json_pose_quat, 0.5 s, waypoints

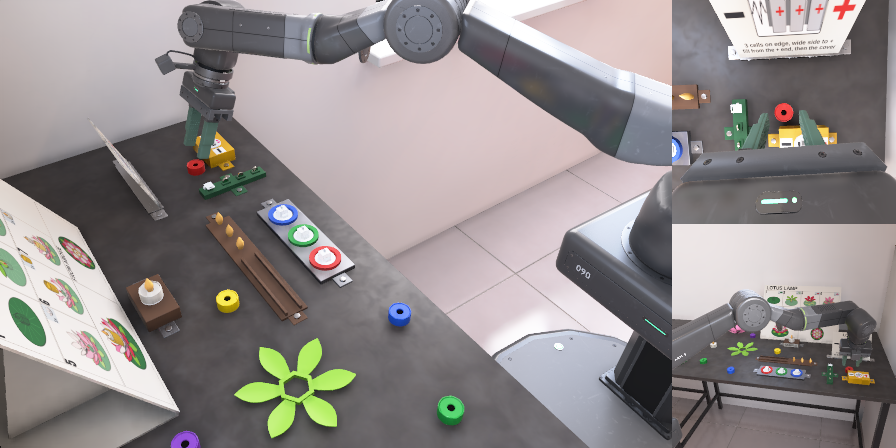R 571 -639 52, 36 4 -93, 10 -100 0, 43. Camera 847 291 668, -40 -64 -65, -85 53 0
{"arm": {"position": [0.571, -0.639, 0.052], "rotation": [0.010, -0.981, -0.047, -0.186], "gripper": 0.043}}

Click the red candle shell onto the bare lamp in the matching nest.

{"arm": {"position": [0.579, -0.636, 0.019], "rotation": [0.002, -0.982, -0.020, -0.187]}}
